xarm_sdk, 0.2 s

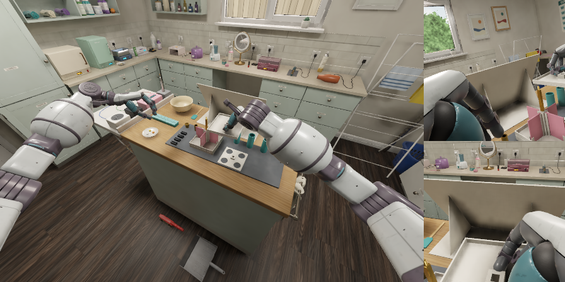R 742 -75 186, 28 47 -84, 88 -47 3, 9, tips 25 36 133, 27 76 136, 9 56 78. L 801 312 211, -4 -56 -83, -60 67 -43, 11, tips 22 -43 153, 30 -74 155, 6 -74 155. Base. Head 0 43. Camera 132 0 648, 73 0 -68, 0 -100 0
right.set_servo_cartesian([742.1, -75.4, 185.7, 178.1, -33.0, 62.8])
right.set_gripper_position(63)
right.move_thumb(24.7, 36.4, 132.8)
right.move_index(26.7, 75.7, 135.5)
right.move_middle(8.9, 55.6, 78.5)
left.set_servo_cartesian([801.0, 311.5, 210.7, -152.5, -21.4, -149.1])
left.set_gripper_position(76)
left.move_thumb(21.6, -42.5, 152.8)
left.move_index(30.2, -73.5, 154.8)
left.move_middle(6.2, -73.7, 154.9)
base.move(0.0, 0.0, 0.0)
head.move(0.1, 43.0)

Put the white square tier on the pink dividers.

right.set_servo_cartesian([767.1, -35.4, 218.7, 177.9, -33.0, 62.9])
right.set_gripper_position(0)
right.move_thumb(25.6, 42.3, 130.9)
right.move_index(27.8, 69.0, 132.7)
right.move_middle(8.9, 56.2, 79.2)
left.set_servo_cartesian([800.5, 311.8, 210.2, -152.5, -21.4, -149.0])
left.set_gripper_position(77)
left.move_thumb(21.6, -42.3, 152.9)
left.move_middle(6.2, -73.6, 154.9)
